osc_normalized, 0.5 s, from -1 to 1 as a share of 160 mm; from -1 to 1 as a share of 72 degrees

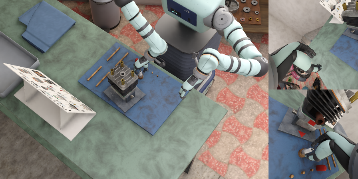R 473 -4 70, 0 0 -100, 79 -62 0, 17, tips 13 19 105, 13 60 105, 6 37 62. L 538 306 285, 0 1 -100, -99 17 0, 34, tips 13 -16 104, 17 -63 105, 4 -63 105. Base. Camera 1276 623 1719, -37 -31 -87, -62 79 -2

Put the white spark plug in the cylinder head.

[-0.003, -0.001, -0.038, 0.000, 0.000, 0.000, 0.66, -0.001, 0.024, 0.000, 0.000, -0.013, 0.002, 0.000, 0.000, 0.000, 0.000, 0.000, 0.000, 0.000, 0.000, 0.000, 0.15, 0.000, 0.000, 0.000, 0.000, 0.000, 0.000, 0.000, 0.000, 0.000, 0.000, 0.000, 0.000]
